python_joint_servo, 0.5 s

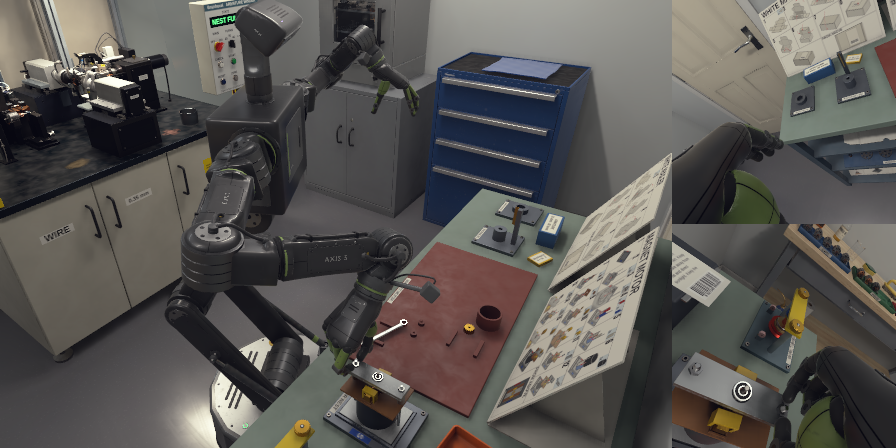R joints 103 84 -112 112 71 -114 151, 313 -506 109, 0 0 -100, -58 -82 -1, 7, tips 15 30 107, 18 60 108, 7 45 62, -10 43 56, -22 42 51. L joints 82 83 -40 137 90 -97 52, 334 302 306, 0 0 -100, -100 0 0, 96, tips 15 12 123, 21 -106 124, 4 -106 125, -13 -107 122, -28 -104 102. Torso joints 438. Base. Camera 376 -1083 775, -13 84 -53, 99 15 -1
right.servo_j([1.798, 1.459, -1.953, 1.956, 1.239, -1.987, 2.641])
right.gripper.move(0.007)
right.move_thumb(0.015, 0.030, 0.107)
right.move_index(0.018, 0.060, 0.108)
right.move_middle(0.007, 0.045, 0.062)
right.move_ring(-0.010, 0.043, 0.056)
right.move_little(-0.022, 0.042, 0.051)
left.servo_j([1.427, 1.447, -0.696, 2.387, 1.577, -1.698, 0.901])
left.gripper.move(0.096)
left.move_thumb(0.015, 0.012, 0.123)
left.move_index(0.021, -0.106, 0.124)
left.move_middle(0.004, -0.106, 0.125)
left.move_ring(-0.013, -0.107, 0.122)
left.move_little(-0.028, -0.104, 0.102)
torso.move(0.438)
base.move(0.000, 0.000, 0.000)

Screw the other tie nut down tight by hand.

right.servo_j([1.855, 1.789, -1.960, 2.252, 0.814, -1.607, 1.702])
right.gripper.move(0.006)
right.move_thumb(0.017, 0.032, 0.106)
right.move_index(0.018, 0.061, 0.108)
right.move_middle(0.007, 0.044, 0.072)
right.move_ring(-0.010, 0.039, 0.062)
right.move_little(-0.021, 0.039, 0.056)
left.servo_j([1.435, 1.439, -0.691, 2.380, 1.582, -1.711, 0.901])
torso.move(0.435)
